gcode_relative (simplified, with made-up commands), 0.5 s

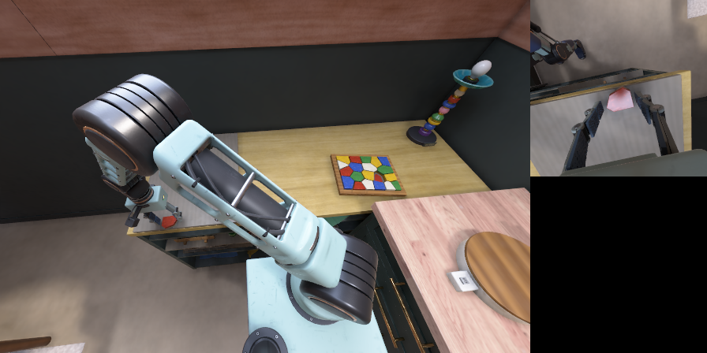R 314 470 863, 0 1 -100, -6 100 1, 70. Base. Head -6 54. Camera -8 128 1540, 58 -6 -81, -10 -100 0

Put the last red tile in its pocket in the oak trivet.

G91 G1 X0.0 Y0.0 Z0.0 A-0.3 B0.0 C0.0 S48.5
